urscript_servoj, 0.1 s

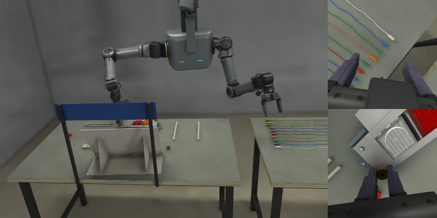R joints 92 97 -123 108 -61 -9 137, 268 -545 64, 0 0 -100, 63 78 0, 24. L joints 19 6 20 104 -4 -99 2, 554 434 187, 39 15 -91, 34 -94 0, 94. Torso joints 467. Base. Camera 2116 -220 958, -91 0 -40, 3 100 -7
servoj([1.6062, 1.6948, -2.1416, 1.8865, -1.0585, -0.1640, 2.3994]) # right
rq_move(191) # right
servoj([0.3250, 0.1042, 0.3544, 1.8231, -0.0677, -1.7302, 0.0433]) # left
rq_move(0) # left
set_torso([0.467])
set_base([0.000, 0.000, 0.0000])

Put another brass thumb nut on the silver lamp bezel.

servoj([1.5911, 1.6943, -2.1328, 1.8886, -1.0524, -0.1649, 2.7720]) # right
rq_move(151) # right
servoj([0.3244, 0.1044, 0.3552, 1.8238, -0.0679, -1.7306, 0.0425]) # left
set_base([0.000, 0.000, -0.0001])
